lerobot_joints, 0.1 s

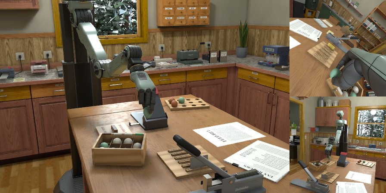R joints -13 42 75 -7 -80 10, 814 158 179, 1 0 -100, 100 3 1, 17, tips 19 31 148, 20 81 150, 8 54 76, -14 51 67. Torso joints 708. Base. Camera 1932 -252 574, -91 32 -27, 34 94 -2
{"j1.pos": -12.5, "j2.pos": 42.3, "j3.pos": 74.6, "j4.pos": -6.9, "j5.pos": -79.7, "j6.pos": 10.0, "grip.pos": 15, "thumb_x.pos": 19.1, "thumb_y.pos": 31.4, "thumb_z.pos": 148.5, "index_x.pos": 20.1, "index_y.pos": 81.3, "index_z.pos": 149.6, "middle_x.pos": 7.9, "middle_y.pos": 54.5, "middle_z.pos": 76.0, "ring_x.pos": -13.8, "ring_y.pos": 51.5, "ring_z.pos": 67.4, "t1.pos": 707.7, "forward.pos": 0.0, "left.pos": 0.0, "turn_left.pos": 0.0}

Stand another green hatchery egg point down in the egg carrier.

{"j1.pos": -7.7, "j2.pos": 44.6, "j3.pos": 69.4, "j4.pos": -3.3, "j5.pos": -76.3, "j6.pos": 4.6, "grip.pos": 2, "thumb_x.pos": 20.7, "thumb_y.pos": 48.4, "thumb_z.pos": 143.7, "index_x.pos": 22.4, "index_y.pos": 64.2, "index_z.pos": 145.2, "middle_x.pos": 7.9, "middle_y.pos": 54.1, "middle_z.pos": 76.2, "ring_x.pos": -13.8, "ring_y.pos": 51.5, "ring_z.pos": 67.3, "t1.pos": 707.7, "forward.pos": 0.0, "left.pos": 0.0, "turn_left.pos": 0.0}
